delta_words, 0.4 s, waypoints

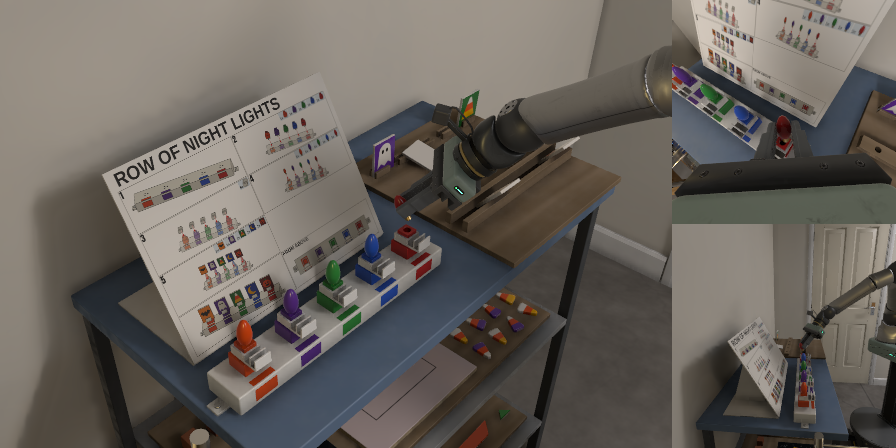R 108 715 991, -71 70 11, 13 -3 99, 21. Base. Camera 1703, 0 61 80, 100 0 0

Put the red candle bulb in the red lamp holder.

R right 1 down 1 away 2 tipnear 7 ccw 29 tipleft 4 close 4 B500500500
